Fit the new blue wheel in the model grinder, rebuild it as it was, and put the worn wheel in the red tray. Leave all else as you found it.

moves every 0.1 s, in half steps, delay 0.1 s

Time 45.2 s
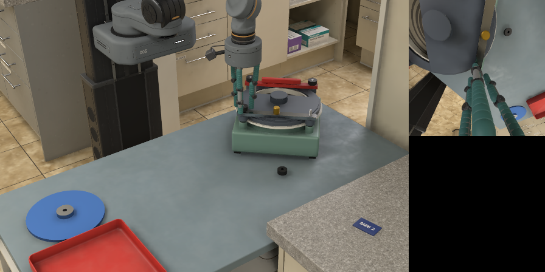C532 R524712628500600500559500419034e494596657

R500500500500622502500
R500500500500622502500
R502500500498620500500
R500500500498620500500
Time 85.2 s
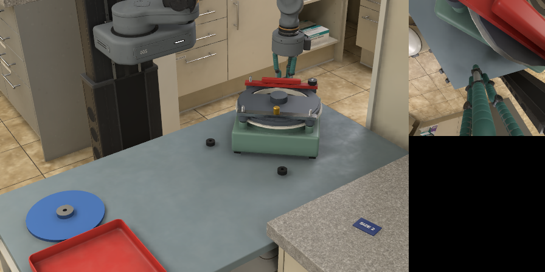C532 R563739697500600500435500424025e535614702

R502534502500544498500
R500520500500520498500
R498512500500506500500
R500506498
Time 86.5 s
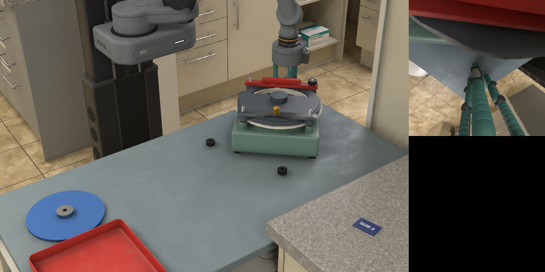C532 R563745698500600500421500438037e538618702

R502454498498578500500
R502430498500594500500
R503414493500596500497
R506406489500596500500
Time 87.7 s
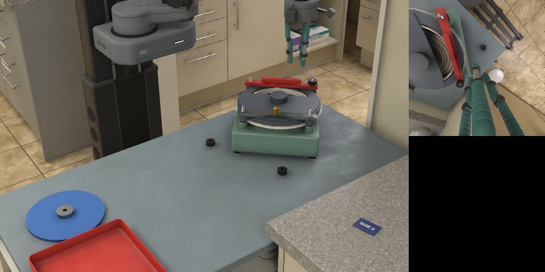C532 R572702680500600500474500597034e523605698

R535506433498590500500
R522516457500568498500
R512520479500540498500
R505514493498518498500
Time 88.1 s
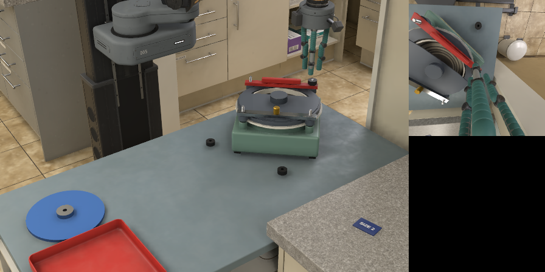C532 R578704667499600501530499595034e529612691

hold
hold
hold
hold
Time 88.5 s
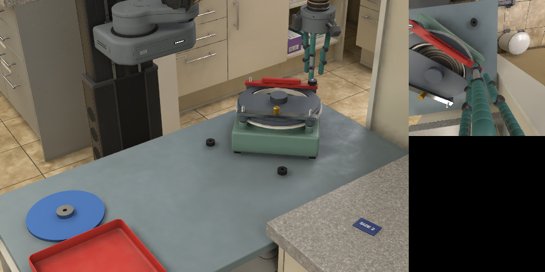C532 R579705667500600500535500594034e529612691

R500514502
R502528502
R502534500
R500528500
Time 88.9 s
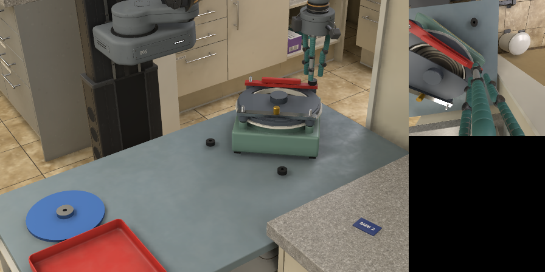C532 R579708667500600500535500594034e529613691

R498520500
R500510500
hold
hold
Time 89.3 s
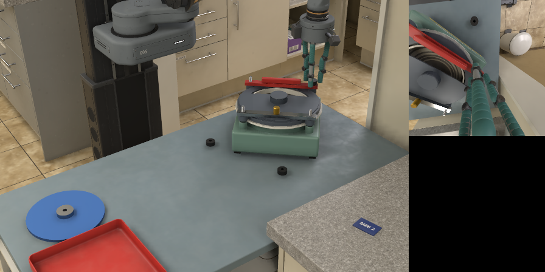C532 R579712667500600500535500594034e531615691

R500500500500500500485
hold
hold
hold
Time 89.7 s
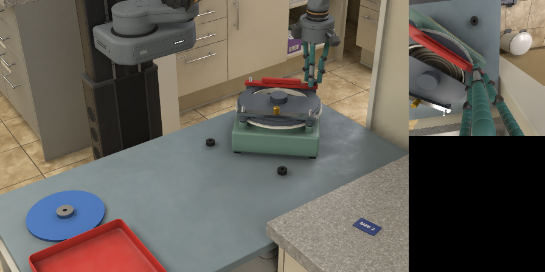C532 R579712667500600500535500594026e531615690

hold
hold
R500500502500500500491
hold
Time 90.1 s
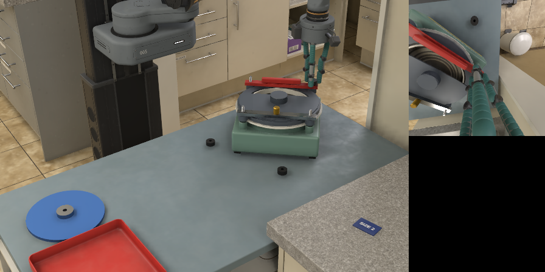C532 R579712667500600500535500594025e531615691

hold
hold
hold
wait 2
R500500502502452500500
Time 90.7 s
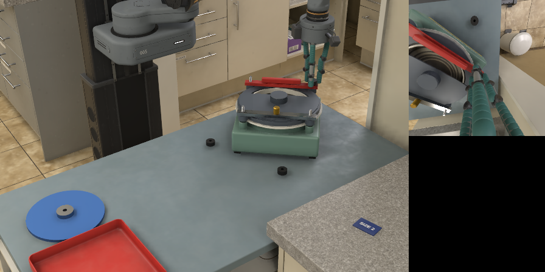C532 R579712667500600500534500594025e531615691

R500500502502402500500
R500500502502380500500
R500500502502380500500
R500500502502380500500
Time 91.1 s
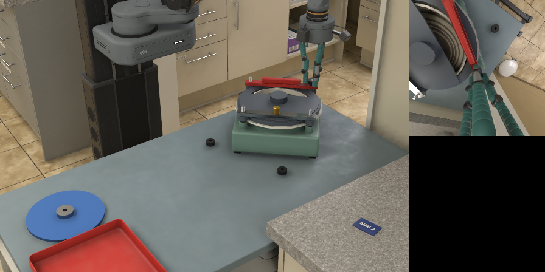C532 R579712667500600499457501590025e530613689

R500500502502378500500
R500500502502378502500
R500500502502380502500
R500500502502380502500
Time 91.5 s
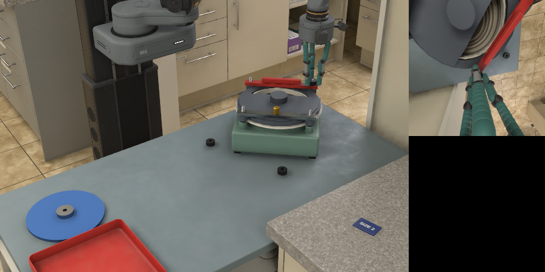C532 R579712667500600499406500533025e530612687

R500500502502380502500
R498500502502380502500
R498498502502378502500
R498498502502378502500
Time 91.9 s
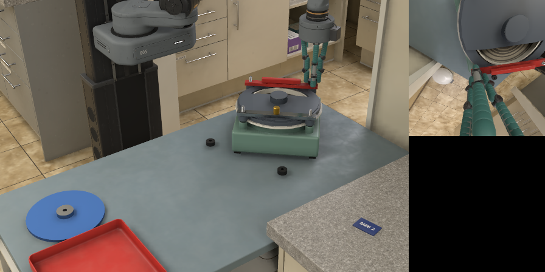C532 R579712667501600499422500438025e529611684

R498498502502380502500
R498498502502380502500
R498498502502380502500
R498498502502380502500
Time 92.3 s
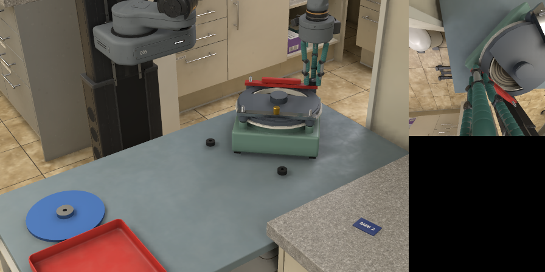C532 R579712667501600499499499400025e528611682

R498498502500378502500
R498498500500378502500e504504497
R498498500500380502500
R498498500500380502500
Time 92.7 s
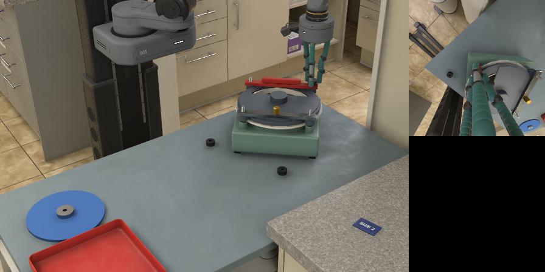C532 R579712667501600500578499437025e528611681

R498498500500388502510
R498498500500428502508
hold
hold
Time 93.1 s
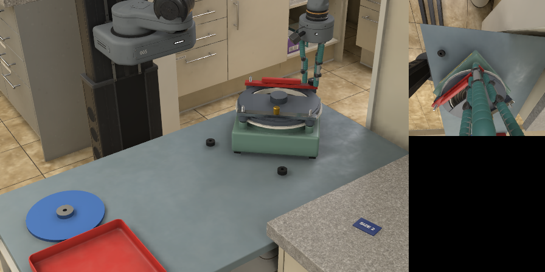C532 R579712667500600500599500486033e528612680

R502502500500508500500
R500502498500550500500
R500500500498596500500
R500500500498616500500
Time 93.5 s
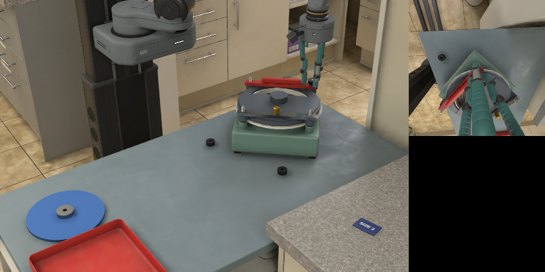C532 R579712667500600500588500453033e528612680

R500500500500620500500
R500500500500622500500
R500500500500622500500
R500500500498620500500
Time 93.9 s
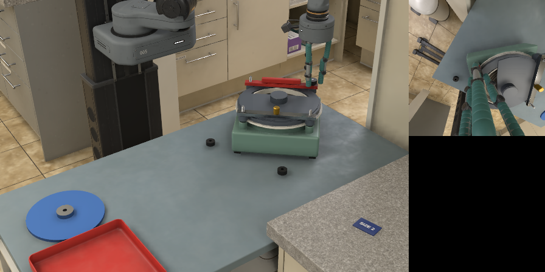C532 R579712667500600500518500402033e529611682

R500500500498620500500
R500500500500620500500
R500500500500620500500
R500500500498620500500
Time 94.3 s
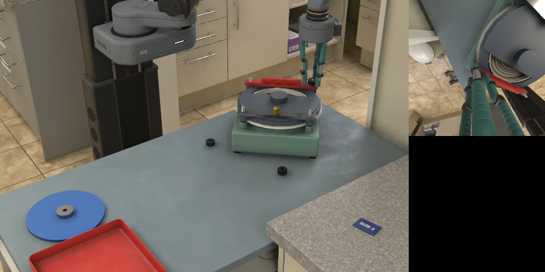C532 R579712667500600500443500418033e529611683

R500500500498620500500
R500500500500622500500
R500500500500622500500
R500500500498620500500e504504518
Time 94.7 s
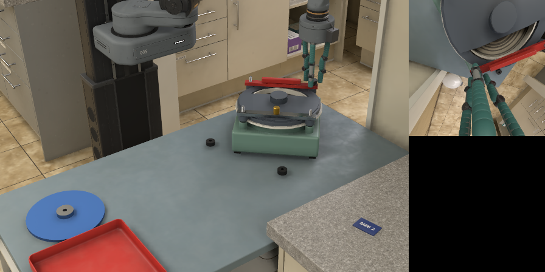C532 R579712667500600500400500493033e530611685

R500500500498620500500
R500500502498620500500
R500500500498620500500
R500500500498620500500
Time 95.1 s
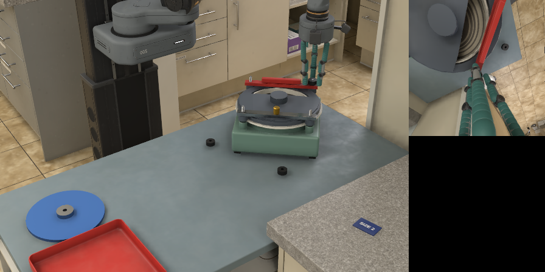C532 R579712667500600500441500580033e530613688

R500500500500622500500
R500500502500622500500
R500500500498612500489
R500500500498570502500
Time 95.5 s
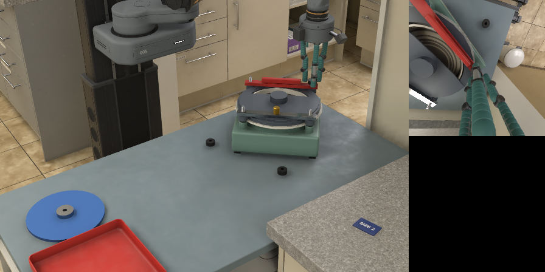C532 R579712667500600500524500597033e530614690

R500500500500526500500
hold
hold
R500500500500498500495
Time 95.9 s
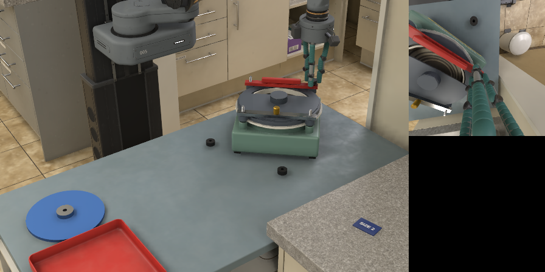C532 R579712667500600500535500594026e530614690

R500500500500490500500
R500500500500450500500
R500500500500406500500
R500500500500384500500
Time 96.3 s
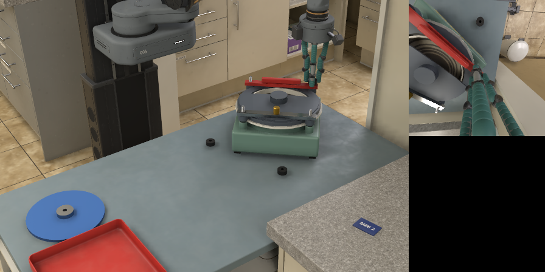C532 R579712667500600500500500600025e530613689

R500498502500380500500
R500498502502380500500
R500498502502380500500
R500498502502378500500
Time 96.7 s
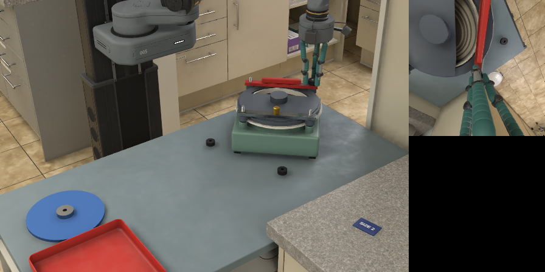C532 R579712667500600500422500563025e530612687

R500498502502378500500
R500498502502380500500
R501498504502380500500
R501498504502380502500
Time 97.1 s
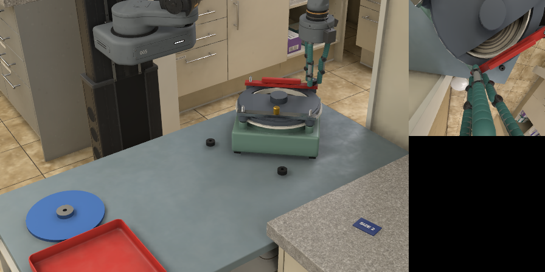C532 R579712667500600499402500478025e529611685

R501498504502380502500
R499498504502380500500e499500496
R498498502502378500500
R498498502502378502500
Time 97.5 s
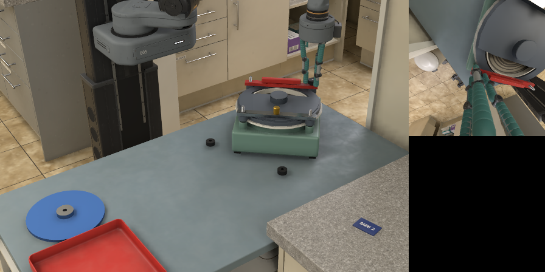C532 R579712667501600499456500410025e529611684

R498498502502380502500
R498498502502380502500
R498498502502380500500
R498498502502380500500
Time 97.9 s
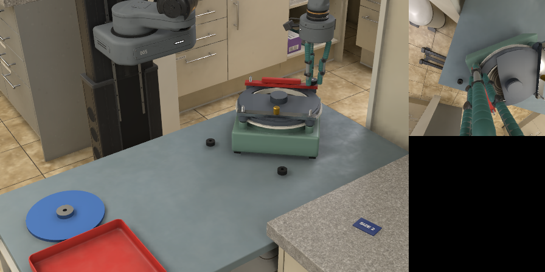C532 R579712667500600500543500410025e528611681

R498498502500378502500
R498498500500378502500
R498498500502388500510
R498498500502430500508
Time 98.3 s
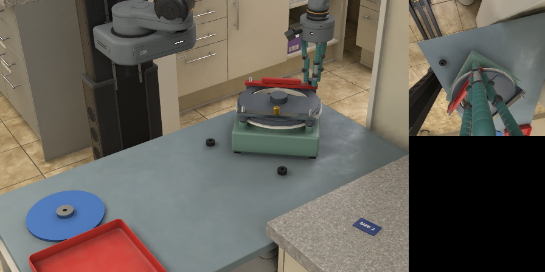C532 R579712667500600500594500466025e528612680

R498500500500474500500
hold
hold
hold
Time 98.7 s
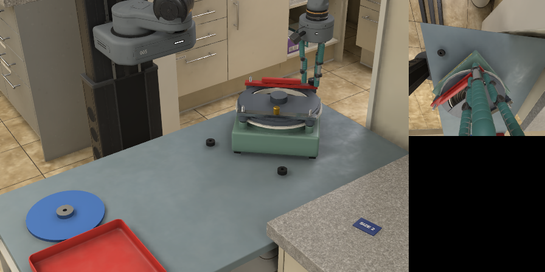C532 R579712667500600500599499487034e527612679

hold
hold
R500500500500550502500
R500500500500600502500
R500500500500620500500
